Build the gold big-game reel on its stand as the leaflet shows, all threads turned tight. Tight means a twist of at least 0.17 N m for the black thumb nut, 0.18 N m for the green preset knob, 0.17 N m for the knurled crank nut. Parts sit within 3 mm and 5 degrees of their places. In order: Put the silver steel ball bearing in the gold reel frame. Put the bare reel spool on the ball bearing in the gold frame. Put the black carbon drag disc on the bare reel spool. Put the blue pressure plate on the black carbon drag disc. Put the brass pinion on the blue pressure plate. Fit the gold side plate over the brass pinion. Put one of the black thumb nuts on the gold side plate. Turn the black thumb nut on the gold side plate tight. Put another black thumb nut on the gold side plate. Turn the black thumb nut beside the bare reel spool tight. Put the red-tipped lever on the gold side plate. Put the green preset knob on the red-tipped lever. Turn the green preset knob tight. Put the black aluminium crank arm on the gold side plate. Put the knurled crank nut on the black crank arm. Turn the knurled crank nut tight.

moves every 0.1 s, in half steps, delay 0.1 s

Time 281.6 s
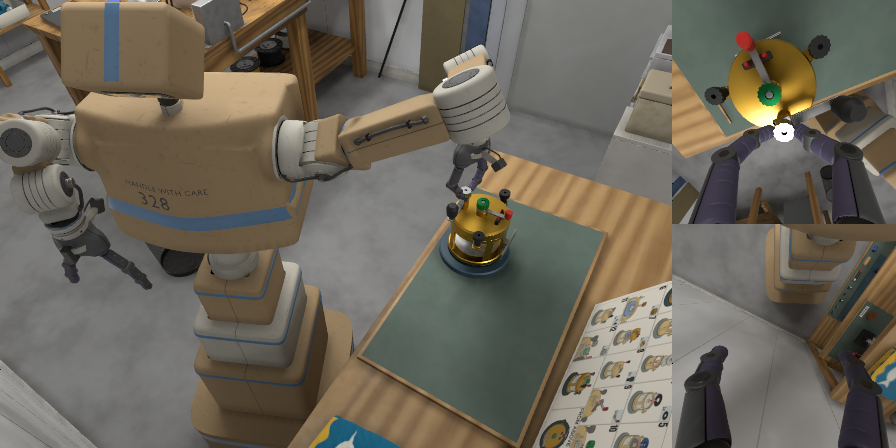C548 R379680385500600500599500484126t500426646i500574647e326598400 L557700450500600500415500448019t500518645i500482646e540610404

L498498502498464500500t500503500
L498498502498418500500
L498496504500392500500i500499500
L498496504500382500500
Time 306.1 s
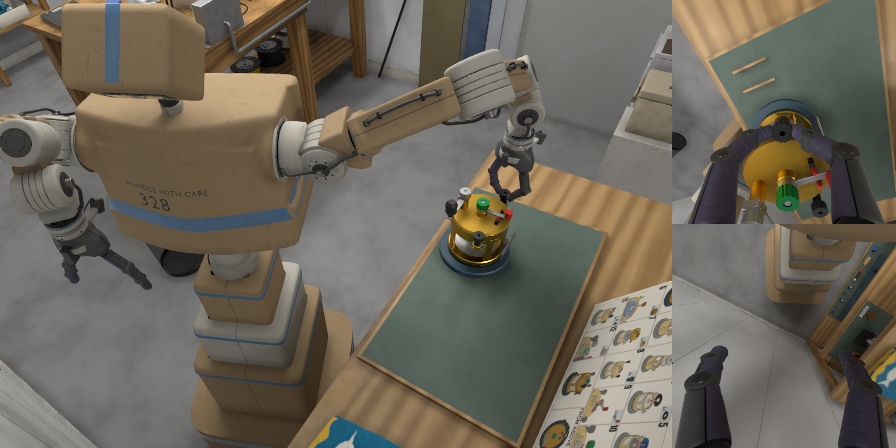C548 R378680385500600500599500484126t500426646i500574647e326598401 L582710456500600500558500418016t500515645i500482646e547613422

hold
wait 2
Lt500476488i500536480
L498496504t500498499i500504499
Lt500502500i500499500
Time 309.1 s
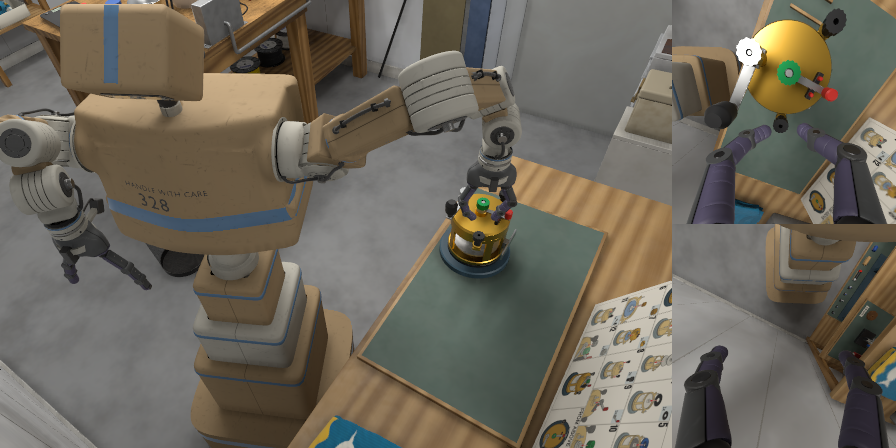C548 R378680385500600500599500484126t500426646i500574647e326598401 L561699427501600500600499494029t500523646i500477646e526599396

L494550494e523530489
L496550500
L496532502
L498512502500500500500t500494500i500504500
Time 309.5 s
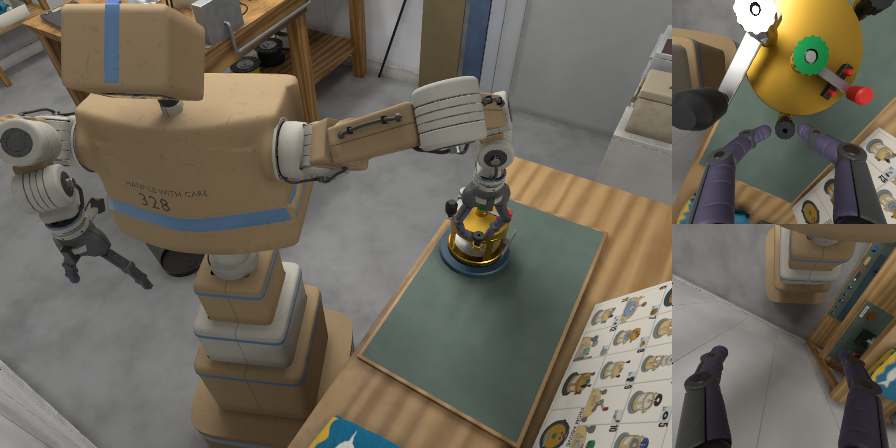C548 R379680386500600500599500484126t500426646i500574647e326598401 L560709425500600500600500500029t500523646i500477646e530605393

hold
Lt500494499i500504500
Lt500500499i500504500
Li500504500
Lt500498499i500501500
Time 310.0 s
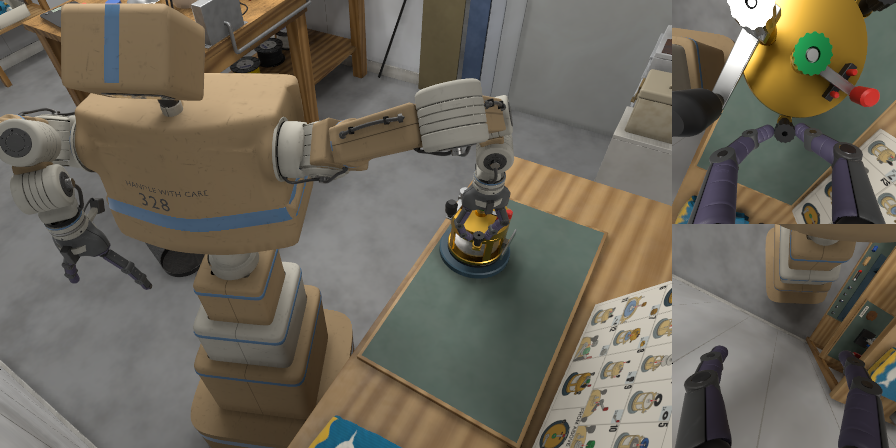C548 R379680385500600500599500484126t500426646i500574647e326598401 L560710425500600500600500500022t500521646i500482647e531606393

Lt500480493i500523490
Lt500465481i500542472
Lt500457470i500553454
Lt500458471i500552455
hold
Li500553455
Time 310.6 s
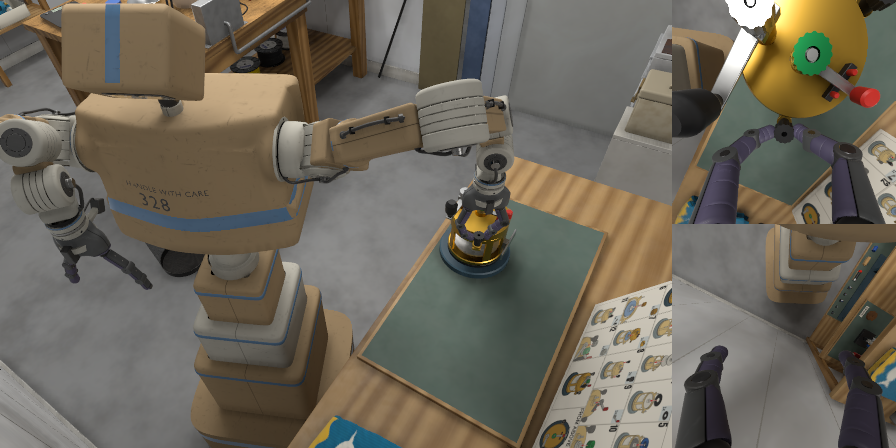C548 R379680385500600500599500484126t500426646i500574647e326598401 L560710425500600500600500501017t500517645i500484645e531606393

hold
L496496502500502500500
L496496502500508500500
L496496502500514500500
L496496502500516500500
L496496502500518500500
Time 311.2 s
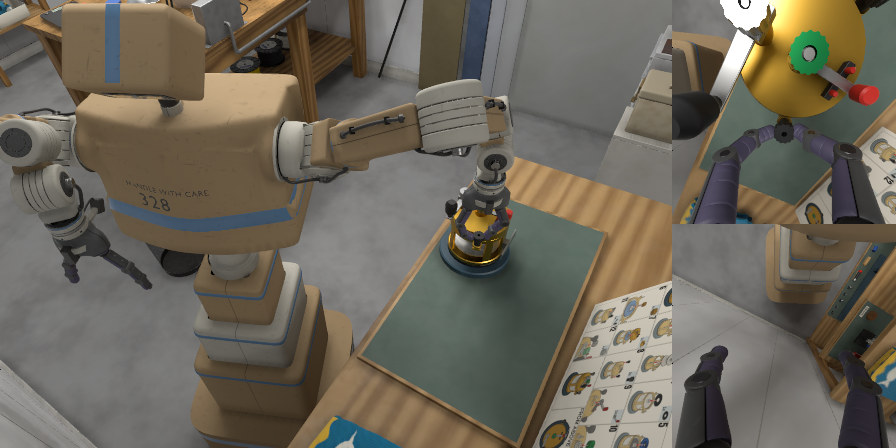C548 R379680385500600500599500484126t500426646i500574647e326598401 L560710425500600500600500496017t500517645i500484646e531606393

L498496502500498500500
hold
hold
hold
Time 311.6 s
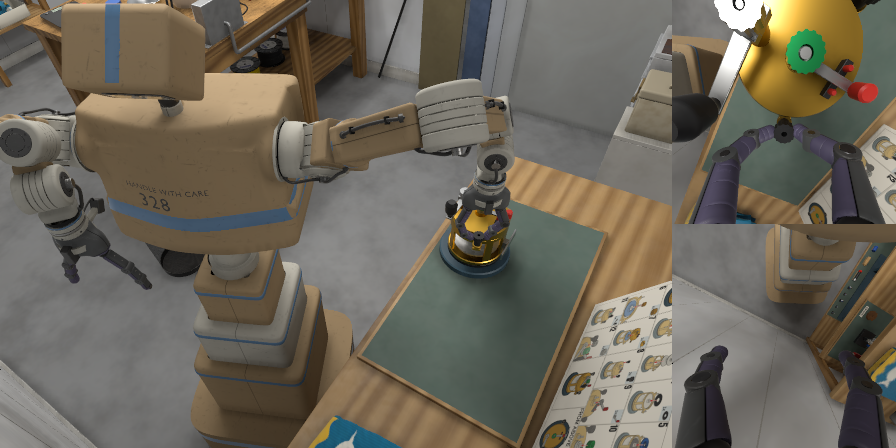C548 R378680385500600500599500484126t500426646i500574647e326598401 L561710425500600500600500495017t500517645i500484646e531606393

hold
Lt500464478i500548464
L498496502500502500500t500484493i500524489
Lt500501500i500500501
Lt500503500i500498500
Lt500504500i500496500
hold
Li500497500
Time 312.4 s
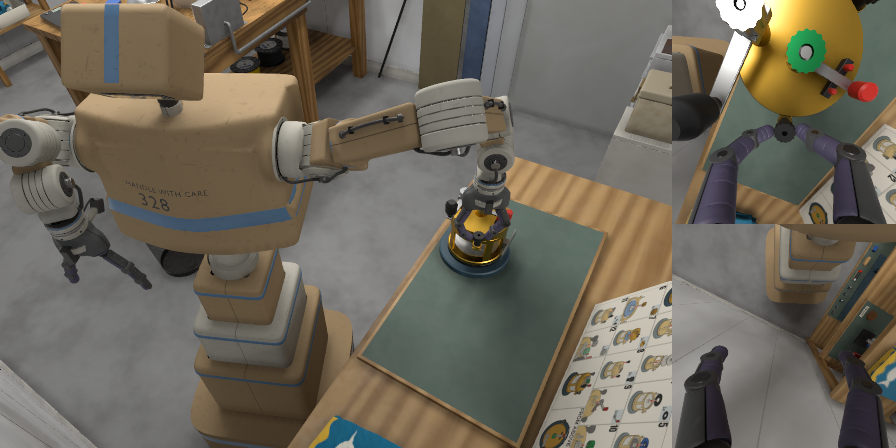C548 R378680385500600500599500484126t500426646i500574647e326598401 L560710425500600500600500494024t500522645i500481646e531606393

Lt500501500i500497500
Lt500497501i500504501
Li500504501
L498496502t500496500i500504500
Lt500498500i500506500
Lt500484493i500524489
Lt500468483i500544471
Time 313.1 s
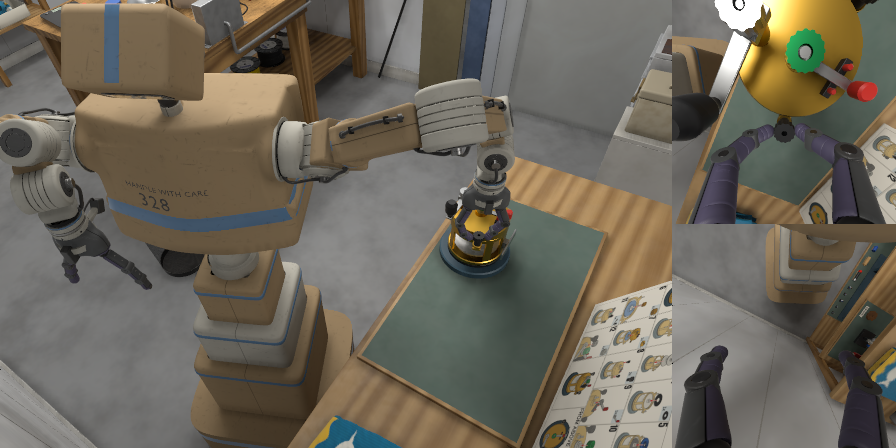C548 R378680385500600500599500484126t500426646i500574647e326598401 L560710425500600500600500494021t500520646i500482647e531606393

Lt500458471i500554452
L500496502t500459472i500553454
L500496502498506500500i500553454
L498494502498512500500
L498494502500514500500
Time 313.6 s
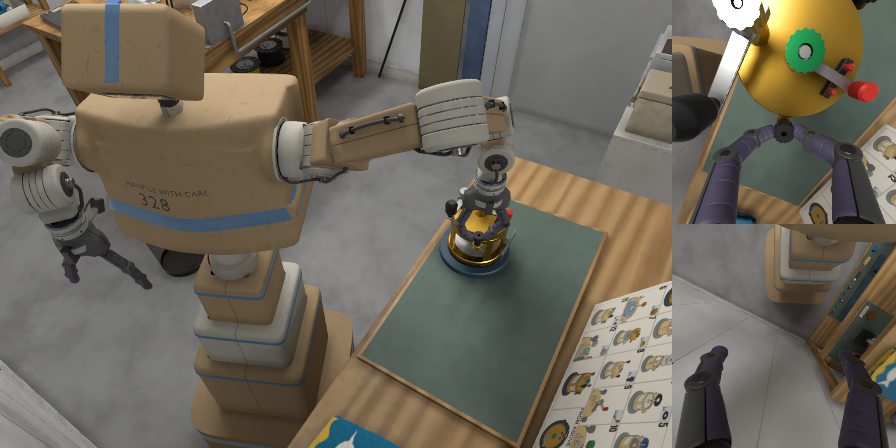C548 R379680385500600500599500484126t500426646i500574647e326598401 L561710425500600500600500493017t500517645i500484646e531606393

L498494502500514500500
L498494502500512500500
L498496502500498500500
hold
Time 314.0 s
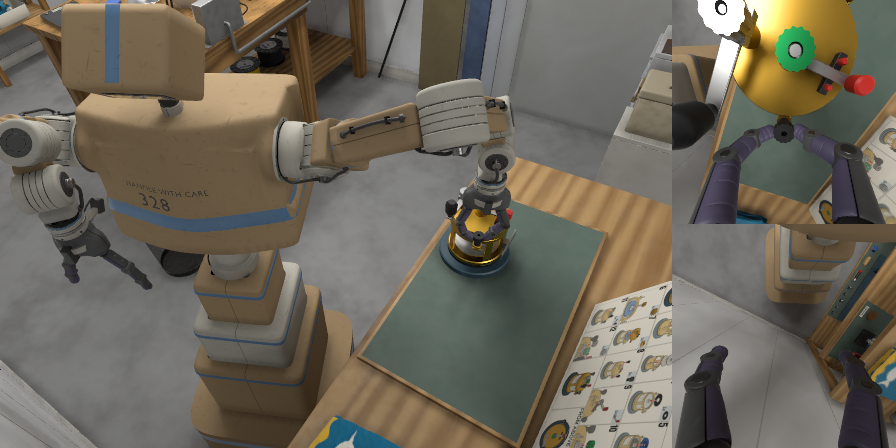C548 R379680385500600500599500484126t500426646i500574647e326598401 L561710425499600500599501485017t500517645i500484646e531606393

L498496502
hold
hold
L498496502500508498500
L498496502500512498500
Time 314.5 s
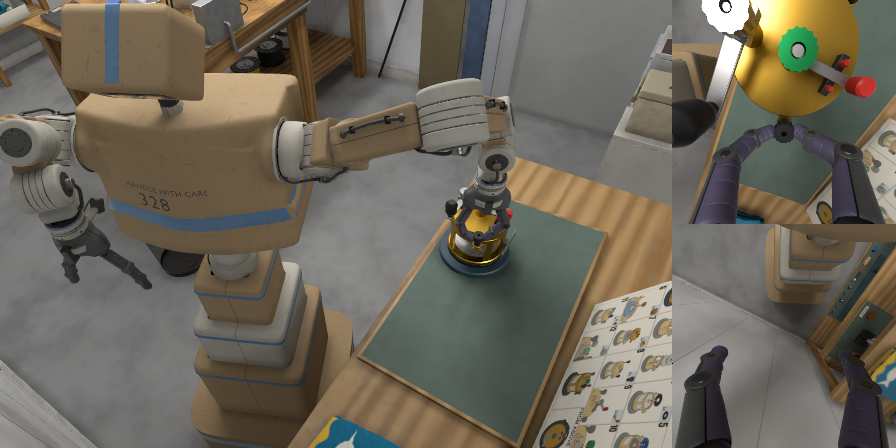C548 R378680385500600500599500484126t500426646i500574647e326598401 L561710425499600500599501488017t500517645i500484646e531606393

L498496502500516498500
L498496502500516500500
L498496502498512500500
L498496502498508500500
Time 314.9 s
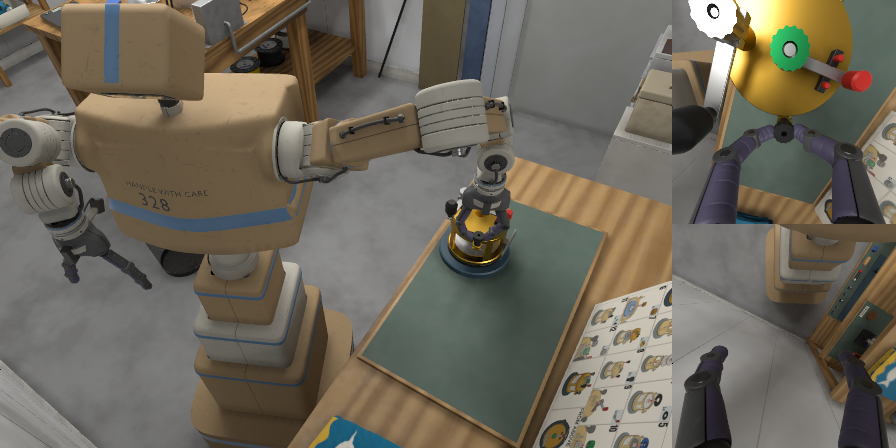C548 R378680385500600500599500484126t500426646i500574647e326598401 L561710425500600500598500480017t500517645i500484646e531606393

L498496502500498500500
hold
hold
hold
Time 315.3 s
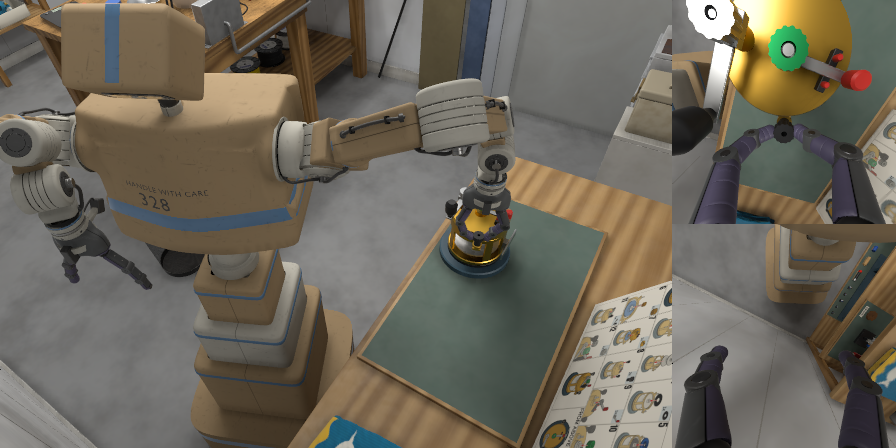C548 R379680385500600500599500484126t500426646i500574647e326598401 L561710425500600500598500480017t500517645i500484646e531606393

hold
L498496502500502498500t500474487i500539477
Lt500495499i500508498
Lt500502500i500499500
Lt500503500i500497500
Lt500504499i500496499
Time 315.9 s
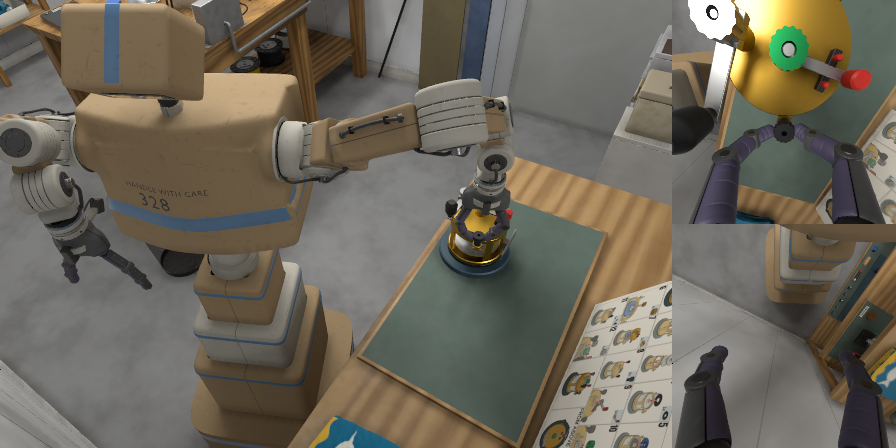C548 R378680385500600500599500484126t500426646i500574647e326598401 L560710425500600500598500480020t500519646i500482647e531606393

Li500497500
Lt500501500i500498500
Li500497500
L498492504t500501501
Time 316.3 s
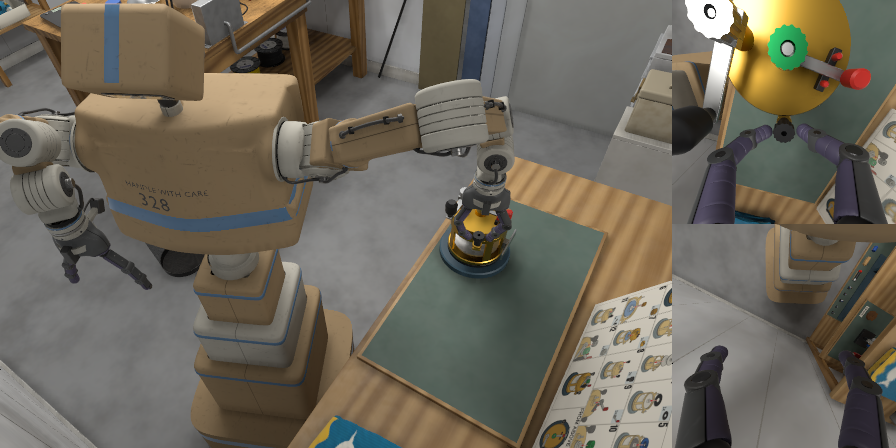C548 R379680385500600500599500484126t500426646i500574647e326598401 L561710425500600500598500479027t500523645i500479646e531606393

L498474504i500498500
L498450502
L498416502e465476486
L498390502t500507500i500493500e463488472
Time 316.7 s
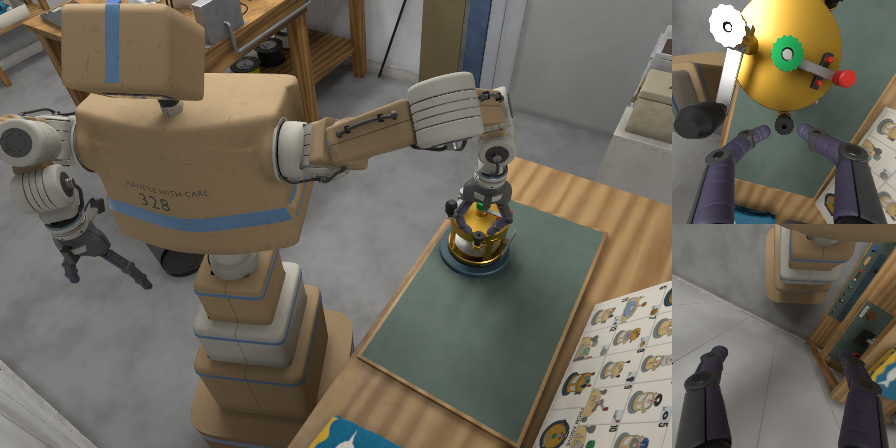C548 R379680385500600500599500484126t500426646i500574647e326598401 L560704425500600500598500479030t500523646i500477646e528603392

L498378502t500510500i500490500e467488476
L498380502e476488489
L498406504e488492497
L498436504e496498502
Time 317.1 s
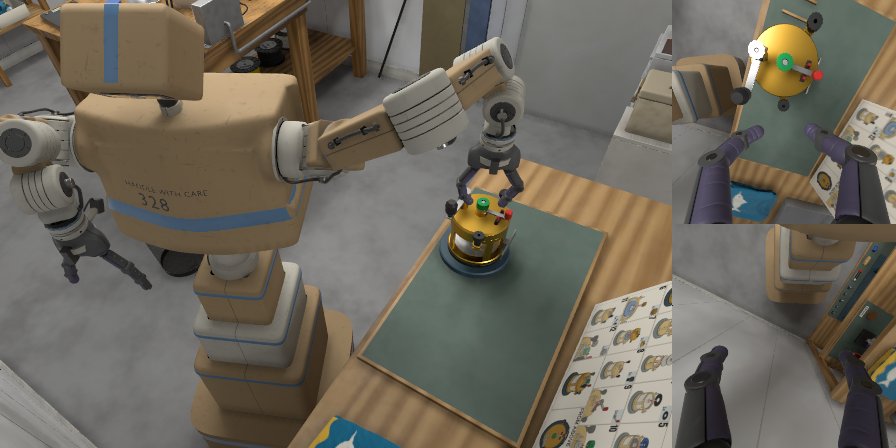C548 R378680385500600500599500484126t500426646i500574647e326598400 L560680425501600501598499479048t500533646i500468646e521600388

L498468504e500498502
hold
hold
hold
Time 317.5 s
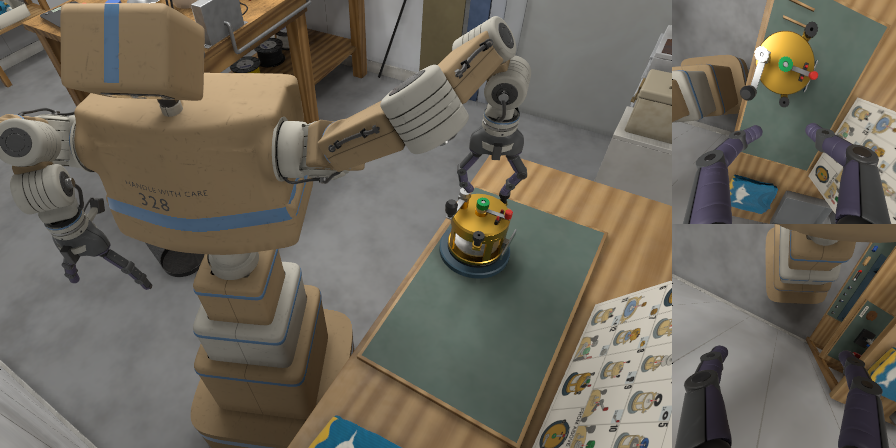C548 R379680385500600500599500484126t500426646i500574647e327598401 L560675425501600501598500479050t500533646i500467646e520600389

hold
hold
hold
hold
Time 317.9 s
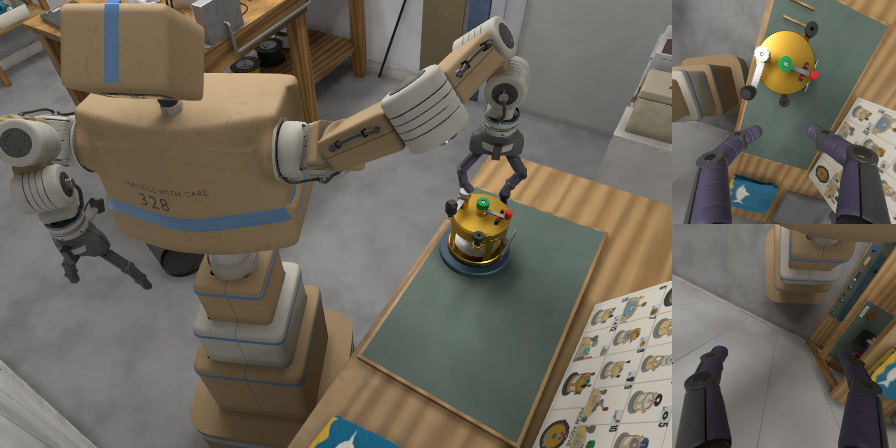C548 R378680385500600500599500484126t500426646i500574647e326598401 L560675425500600500598500479050t500533646i500467646e521600389

hold
hold
hold
hold
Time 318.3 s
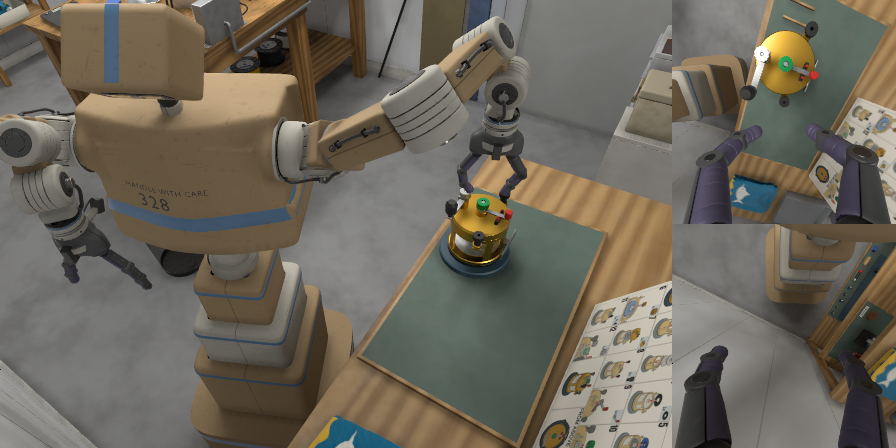C548 R378680385500600500599500484126t500426646i500574647e326598401 L560675425500600500598500479050t500533646i500467646e521600389

done
